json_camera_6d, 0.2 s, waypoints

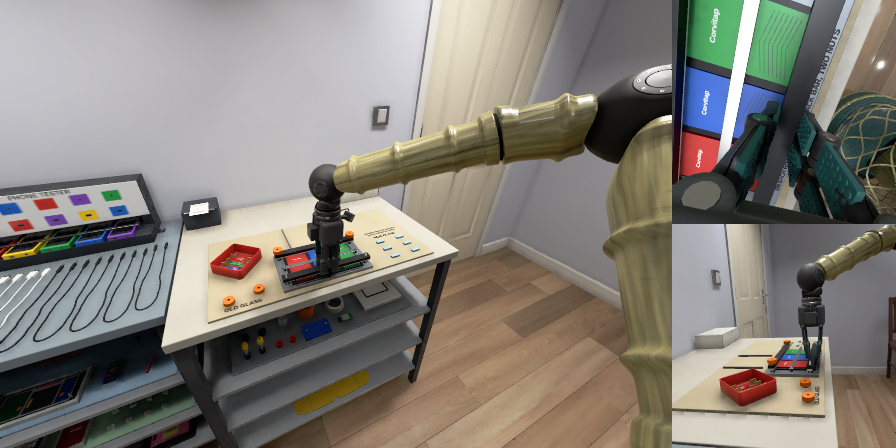R -24 109 672, -2 87 49, 39 46 -80, 20. Camera 475, 0 -87 -50
{"arm": {"position": [-0.024, 0.109, 0.672], "rotation": [0.922, -0.170, 0.348, 0.387, 0.455, -0.802], "gripper": 0.020}}

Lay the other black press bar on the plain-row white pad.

{"arm": {"position": [-0.023, 0.110, 0.673], "rotation": [0.921, -0.185, 0.343, 0.389, 0.460, -0.798], "gripper": 0.028}}
